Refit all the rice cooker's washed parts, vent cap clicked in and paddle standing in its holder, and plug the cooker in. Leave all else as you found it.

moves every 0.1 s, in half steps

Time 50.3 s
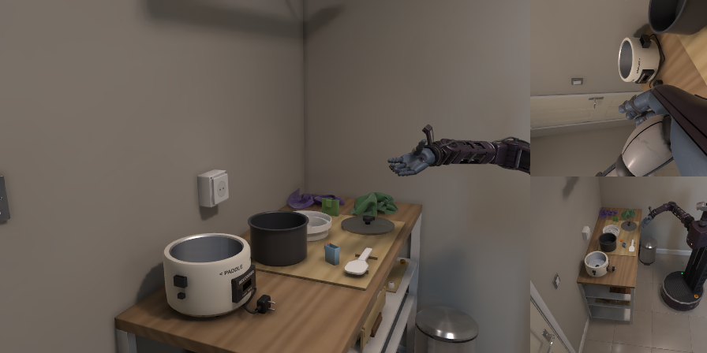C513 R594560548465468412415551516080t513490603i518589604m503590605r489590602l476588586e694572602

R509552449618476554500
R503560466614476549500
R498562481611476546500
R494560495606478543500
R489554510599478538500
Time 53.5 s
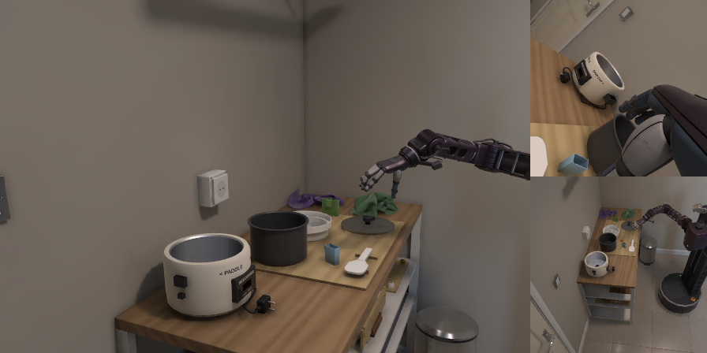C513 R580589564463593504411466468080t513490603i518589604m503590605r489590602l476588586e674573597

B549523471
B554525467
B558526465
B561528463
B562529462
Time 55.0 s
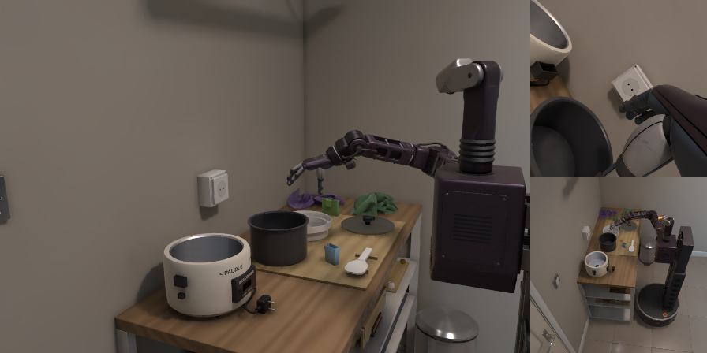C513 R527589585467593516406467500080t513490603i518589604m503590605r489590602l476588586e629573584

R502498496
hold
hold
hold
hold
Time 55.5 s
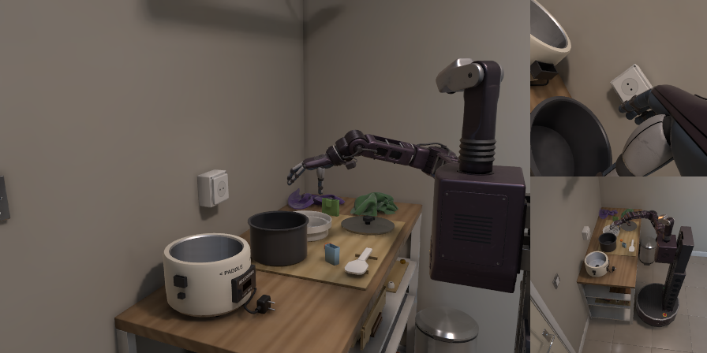C513 R527589585467593516406467500080t513490603i518589604m503590605r489590602l476588586e628573584

hold
hold
R495516487t500504501i500496501m500495500r500495500l500497502
R491536476t500512501i500488501m500488500r500488500l500491504
R486552469i500487501m500488500r500488500l500491504
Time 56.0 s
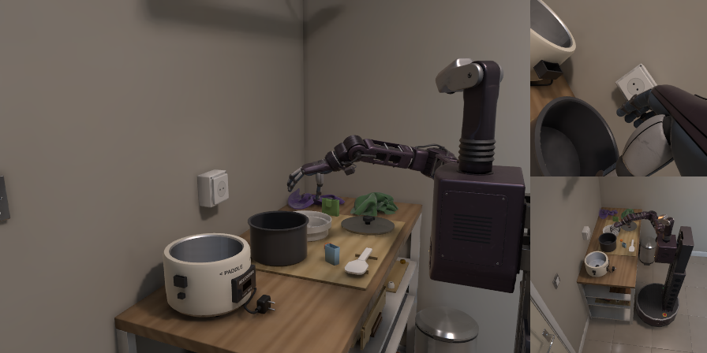C513 R526593582467593516406467500076t513495604i518583606m503584605r490584602l476584588e627574584

R484560464t500512500i500489500m500488500r500489500l501493503
R487554467t500511500i500489500m500488500r500488500l501489502
R490540475t500512500i500490500m500488500r500488500
R493520486t500506500i500499500m500499500r500495500
R497506492t502526495i500488498m500494499r500495500l500495500
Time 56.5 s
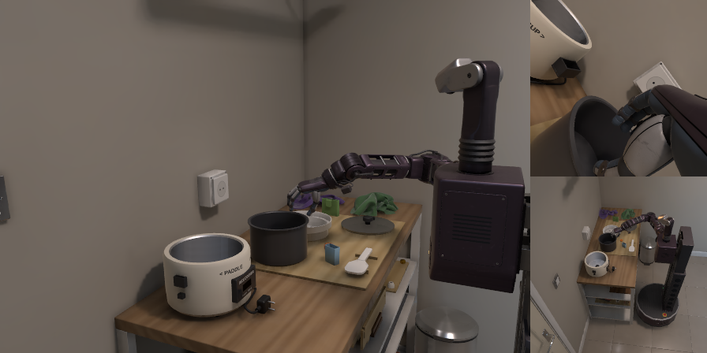C513 R523605576467593516406467500042t513512605i518567606m503567605r490566602l477569592e625578584

Rt500503500i500496500m500496500
Rt500506499i500495499m500496499
Rt499492501i500502500m500499500 B500499500
B499492501
B498480503
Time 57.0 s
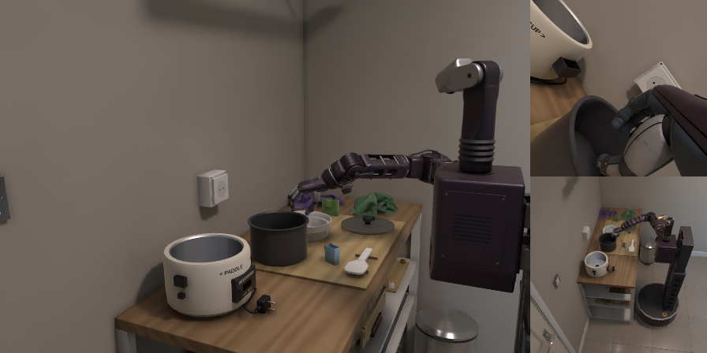C513 R524605577467593516406467500032t513518604i518562605m503563605r490563602l477565592e625578585

R503500504500502500500 B497472504
B498475503
B499487501
hold
hold
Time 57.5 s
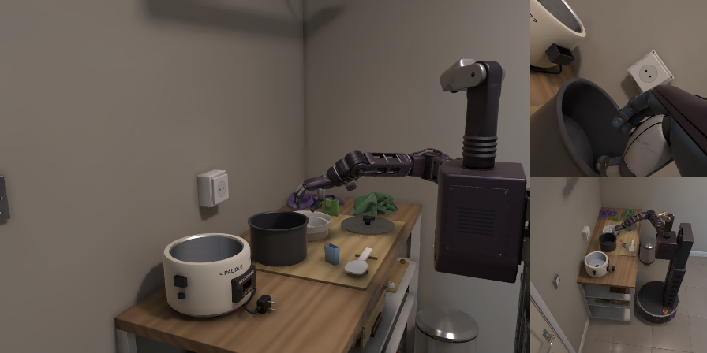C513 R527605584467593516406467500033t512517604i518562605m503563605r490563602l477565592e628578594

R499498493
hold
R505502504500500500500
hold
hold
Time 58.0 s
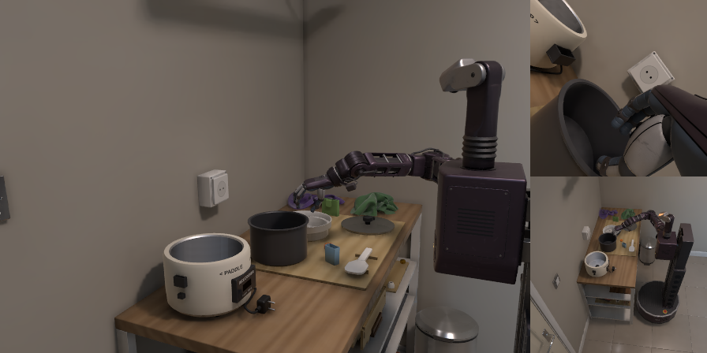C513 R528605584467593516406467500033t512517604i518562605m503563605r490563602l477565592e629578593

R502522496
R503546499
R503554499
R501552498
R499548497
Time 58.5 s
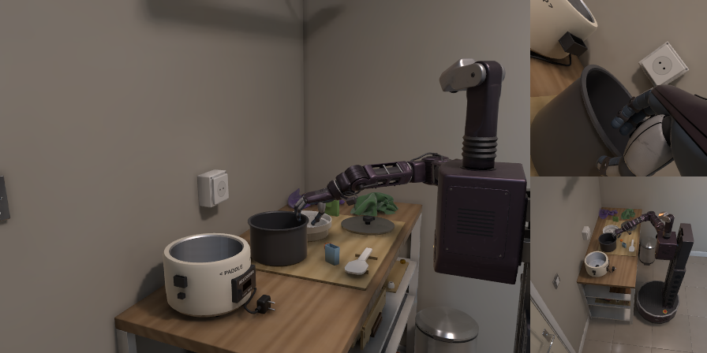C513 R528617584467593516406467500033t512517604i518562605m503563605r490563602l477565592e630581593

R499542497
R501524498
R501508498
hold
hold
Rt500504500i500496500m500496500r500495500l500495500
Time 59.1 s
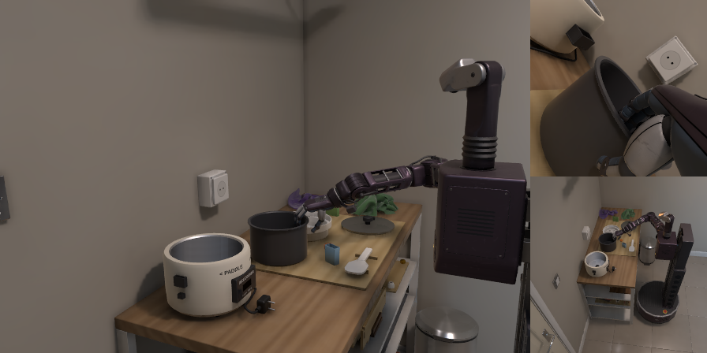C513 R528622584467593516406467500033t512517604i518562605m503563605r490563602l477565592e629583593

hold
Rt500504500i500496500m500496500r500495500l500495500
Rt500503500i500496500m500496500r500495500l500495500
Rt500503500m500496500r500495500l500495500
Ri500496500m500496500r500494500l500495500
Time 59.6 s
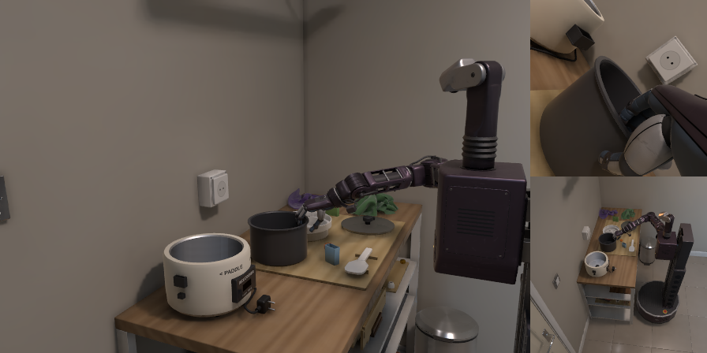C513 R528622584467593516406467500022t513522604i518556605m503557605r490555602l477557592e629583593

Rt500503500i500496500m500496500r500494500l500495500
Rt500503500i500496500m500496500r500494500l500495500
Rt500501500i500496500m500496500r500494500l500495500
Rt500497500i500496500m500496500r500494500l500495500
Ri500496500m500495500r500495500l500495500
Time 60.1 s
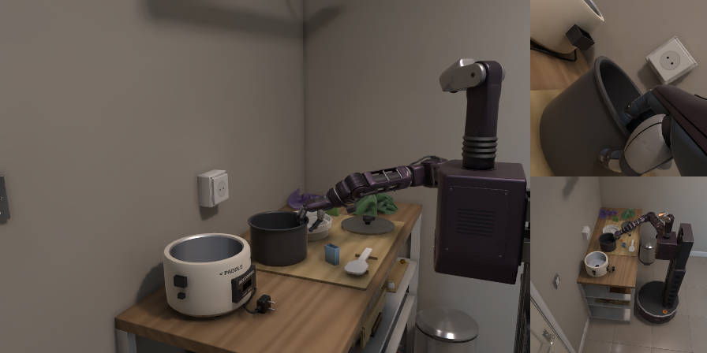C513 R528622584467593516406467500014t513523604i518550605m503550605r489545603l477549592e629583593

Ri500496500m500495500l500501500
Ri500496500m500495500l500501500
Ri500496500m500495500
Ri500495500m500496500
Rt500506499i500498499m500499499r500498499l500499500
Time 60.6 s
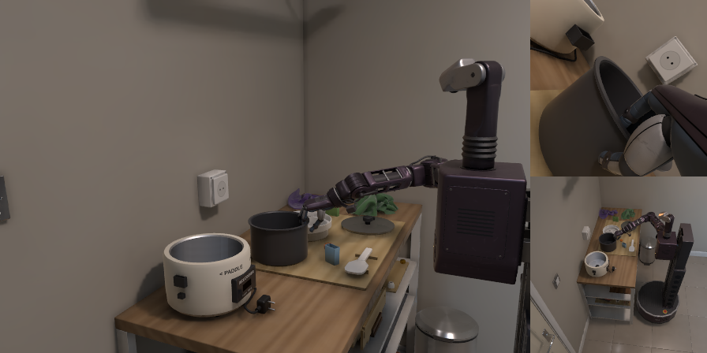C513 R528622584467593516406467500010t513522604i518545606m503543605r489543603l477550592e629583593

Rt502520495i499492496m500497498r500497498l500498499
Rt504532487i499485492m500494496r501495498l500498499
Rt505535480i499481489m501491495r501495498l500498499
Rt503528485i500484491m501493496
Rt503529483i500481489m501492495r501493497
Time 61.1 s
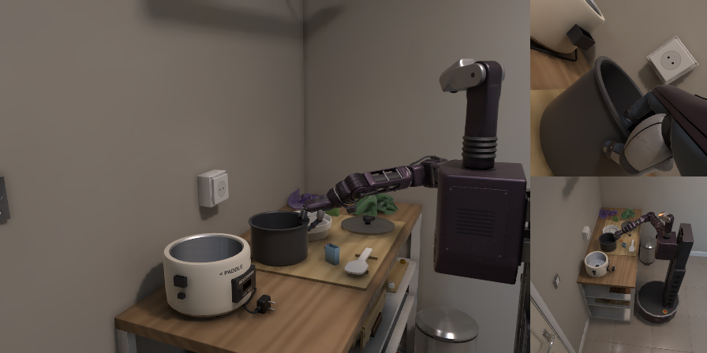C513 R528622584467593516406467499000t514532602i516543604m504541604r489541602l477548591e629583593

Rt503530481i500480488
hold
Rm502492495r502493497
R499494497
R501484498
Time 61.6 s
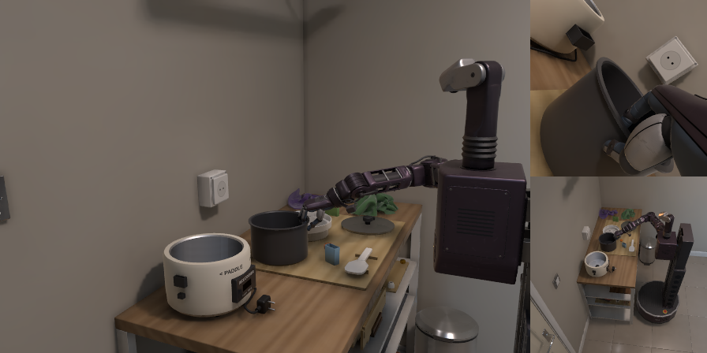C513 R528622584467593516406467499000t514532602i517543604m504541604r490541602l477547591e629583593

R501472498
R501462498
R500450496t502529483i499480488r501493496l501499500
R500434496
R500416496
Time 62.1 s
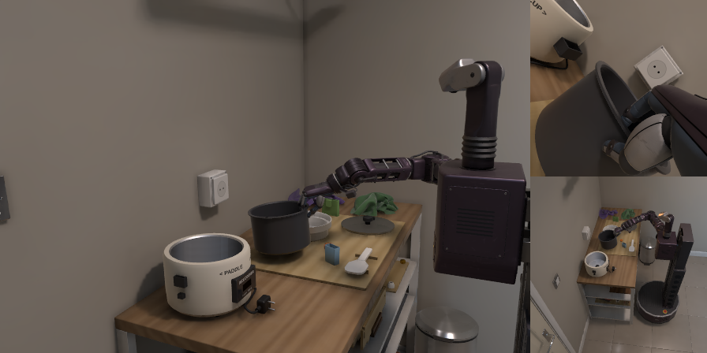C513 R528609584468593516405468500000t515532602i517543604m504541604r489540602l477547591e629579593

R496404489
R486400478
R468418456
R452436433e422480501
R444450421t500529483
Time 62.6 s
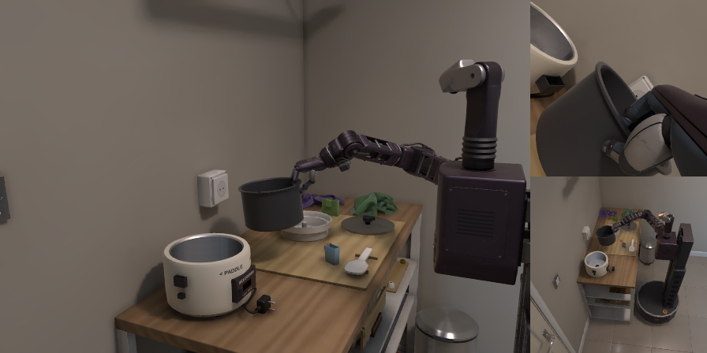C513 R520588573468593516405468500000t515532602i517543604m504541603r489540602l477547591e617574594

R443454418
R442460417
R441466415e411462473
R442468413502498505500e422440468
R441470415e428436461
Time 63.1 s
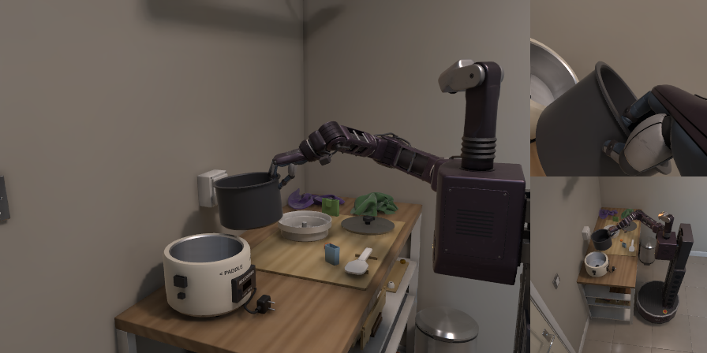C513 R504579551468593516406467499000t515532602i517543604m504541603r489540602l477547591e592564588

R441476415e423448453
R440482412e425452447
R443486415e428462442
R446490422e437470442
R457496436e453472449
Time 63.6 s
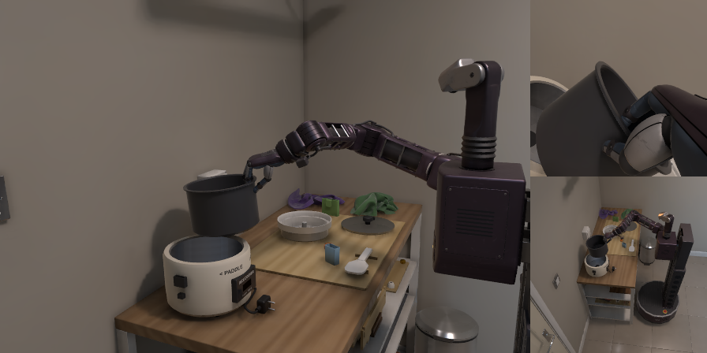C513 R488576529467593516406467499000t515532602i517543604m504541603r489540602l477547591e572552573

R469498452t499529483i498481489r502493496l501499500e469480463
R486498473
hold
hold
hold
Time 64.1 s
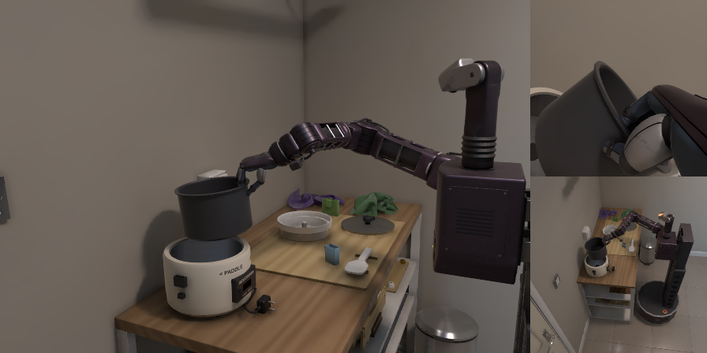C513 R485576525467593516406467499000t514532602i518543604m504541603r490540602l478547592e568550567

hold
hold
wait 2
R502494496t498529483i498481489l501498499
hold
hold
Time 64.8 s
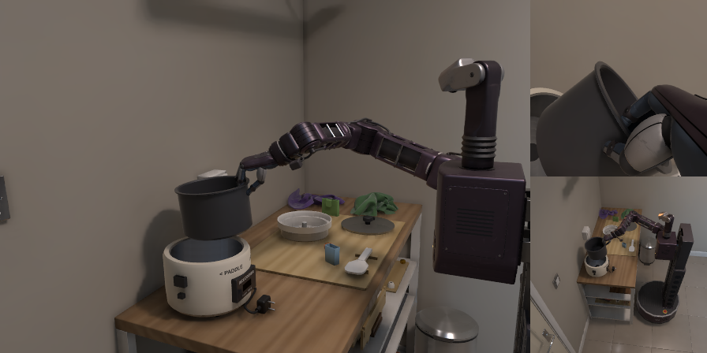C513 R485576525467593516406467499000t514532602i517543604m504541603r490540602l478547591e568550567

hold
B500504500
B501516499
R501498494 B502528497
B503531497
